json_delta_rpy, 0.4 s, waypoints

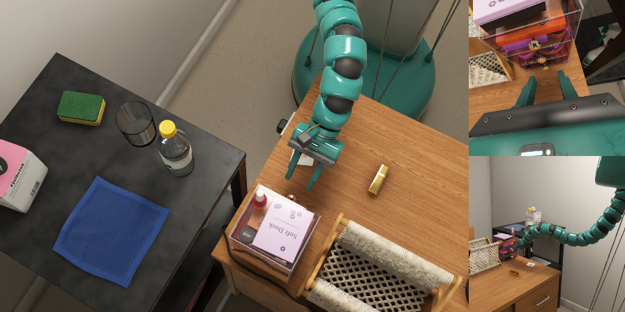R 754 61 115, 68 0 -73, 1 -100 0, 42. Camera 1155 178 1367, -28 -21 -94, -50 86 -4

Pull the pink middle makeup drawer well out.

{"arm": {"position": {"x": 45.8, "y": 7.0, "z": -26.3}, "rotation": {"roll": 0.4, "pitch": 0.4, "yaw": 0.0}}}
